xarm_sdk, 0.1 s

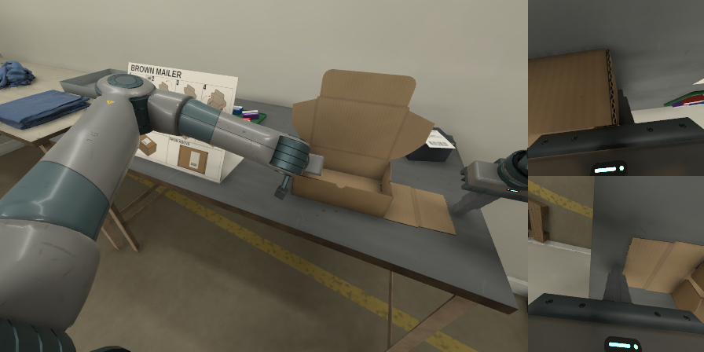R 663 -300 21, 38 1 -93, -1 100 1, 0. L 704 111 20, 77 -1 -63, 0 100 0, 9. Base. Head 20 39. Camera 134 29 437, 73 27 -63, 35 -94 0
right.set_servo_cartesian([663.3, -299.7, 21.1, 179.5, 22.2, -179.8])
right.set_gripper_position(0)
left.set_servo_cartesian([704.3, 111.0, 20.3, -179.7, 50.8, 180.0])
left.set_gripper_position(62)
base.move(0.0, 0.0, 0.0)
head.move(20.5, 39.0)

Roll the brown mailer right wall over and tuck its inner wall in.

right.set_servo_cartesian([662.9, -291.2, 11.9, 179.4, 22.0, -179.7])
right.set_gripper_position(2)
left.set_servo_cartesian([706.4, 111.8, 16.0, -179.7, 52.7, 180.6])
left.set_gripper_position(46)
base.move(0.0, -0.3, 0.0)
